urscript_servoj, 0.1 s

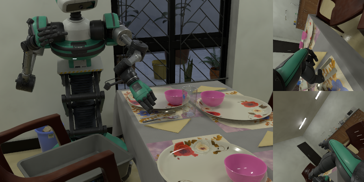R joints 34 18 -6 127 49 -36 69, 558 -79 1114, 30 95 13, 90 -32 29, 96, tips 15 -12 123, 21 106 124, 4 106 125, -13 107 122, -28 104 102. L joints 84 21 -67 54 22 -72 28, 752 257 782, -2 50 -87, -100 -4 0, 18, tips 17 -23 107, 17 -68 108, 6 -44 75, -10 -40 66, -22 -39 60. Torso joints 150. Camera 1839 -28 1249, -93 20 -32, 22 98 -3
servoj([0.5870, 0.3129, -0.0964, 2.2221, 0.8581, -0.6331, 1.2071]) # right
rq_move(0) # right
set_thumb([0.015, -0.012, 0.123]) # right
set_index([0.021, 0.106, 0.124]) # right
set_middle([0.004, 0.106, 0.125]) # right
set_ring([-0.013, 0.107, 0.122]) # right
set_little([-0.028, 0.104, 0.102]) # right
servoj([1.4623, 0.3677, -1.1637, 0.9359, 0.3882, -1.2610, 0.4816]) # left
rq_move(208) # left
set_thumb([0.017, -0.023, 0.107]) # left
set_index([0.017, -0.068, 0.108]) # left
set_middle([0.006, -0.044, 0.075]) # left
set_ring([-0.010, -0.040, 0.066]) # left
set_little([-0.022, -0.039, 0.060]) # left
set_torso([0.150])

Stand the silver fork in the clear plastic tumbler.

servoj([1.4578, 0.3645, -1.1651, 0.9285, 0.3827, -1.2494, 0.4856]) # left
rq_move(209) # left
set_thumb([0.017, -0.024, 0.107]) # left
set_index([0.017, -0.066, 0.107]) # left
set_middle([0.006, -0.043, 0.075]) # left
set_little([-0.021, -0.039, 0.060]) # left
